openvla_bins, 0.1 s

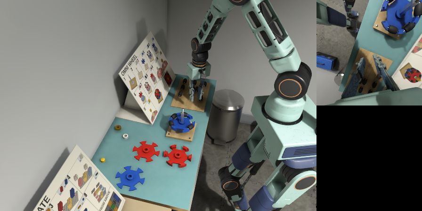R 181 -47 1467, -1 76 64, -92 24 -30, 31. Base. Camera 996, 0 -76 -65

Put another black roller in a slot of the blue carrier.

132 125 134 127 138 137 57 128 128 128
